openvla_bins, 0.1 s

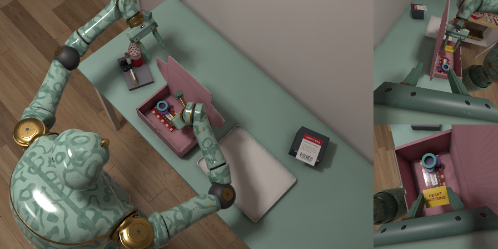R -30 -25 1448, -29 6 96, 75 -61 26, 54. L -118 -280 1388, 52 76 38, -73 63 -27, 62. Base. Camera 1439, 1 -38 -93

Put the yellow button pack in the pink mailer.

123 126 135 129 127 127 120 128 128 128 128 128 128 140 128 128 128
